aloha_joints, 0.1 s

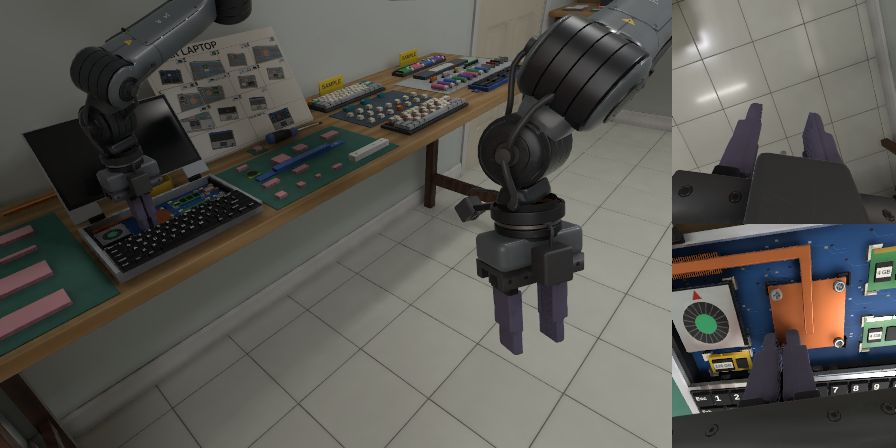R joints 75 15 -117 16 -65 24 22, 635 -370 23, 1 0 -100, -98 20 -1, 8. L joints 65 30 -67 53 -75 -39 149, 646 333 69, 21 22 -95, 72 -69 0, 41. Torso joints 455. Base. Camera 1020 337 446, -69 -47 -55, -51 86 -8
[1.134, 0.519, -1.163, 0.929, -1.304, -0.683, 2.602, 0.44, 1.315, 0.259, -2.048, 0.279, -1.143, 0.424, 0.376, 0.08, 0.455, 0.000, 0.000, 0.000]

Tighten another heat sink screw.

[1.135, 0.519, -1.163, 0.929, -1.305, -0.683, 2.601, 0.44, 1.321, 0.252, -2.087, 0.281, -1.136, 0.463, 0.860, 0.00, 0.454, 0.000, 0.000, 0.000]
